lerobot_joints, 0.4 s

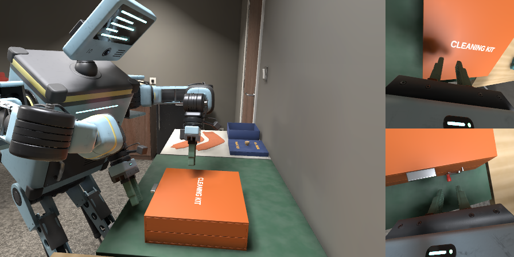R joints 124 15 -110 135 -125 91 -84, 376 -50 64, 49 -3 -87, 40 -88 26, 30. L joints 120 51 -89 124 88 -72 98, 454 147 137, 14 -30 -94, 40 -85 33, 30. Torso joints 374. Base. Camera 877 -565 476, -49 83 -25, 86 51 2
{"right_j1.pos": 123.7, "right_j2.pos": 14.9, "right_j3.pos": -110.5, "right_j4.pos": 134.7, "right_j5.pos": -124.8, "right_j6.pos": 90.8, "right_j7.pos": -84.1, "right_grip.pos": 28, "left_j1.pos": 119.8, "left_j2.pos": 51.2, "left_j3.pos": -88.8, "left_j4.pos": 123.5, "left_j5.pos": 88.2, "left_j6.pos": -71.9, "left_j7.pos": 98.1, "left_grip.pos": 27, "t1.pos": 374.2, "forward.pos": 0.0, "left.pos": 0.0, "turn_left.pos": 0.0}

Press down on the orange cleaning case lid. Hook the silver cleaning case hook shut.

{"right_j1.pos": 123.2, "right_j2.pos": 15.3, "right_j3.pos": -111.5, "right_j4.pos": 133.3, "right_j5.pos": -126.0, "right_j6.pos": 89.5, "right_j7.pos": -85.5, "right_grip.pos": 28, "left_j1.pos": 119.0, "left_j2.pos": 51.1, "left_j3.pos": -89.3, "left_j4.pos": 123.6, "left_j5.pos": 86.9, "left_j6.pos": -71.3, "left_j7.pos": 98.6, "left_grip.pos": 27, "t1.pos": 374.1, "forward.pos": 0.1, "left.pos": 0.0, "turn_left.pos": 0.0}
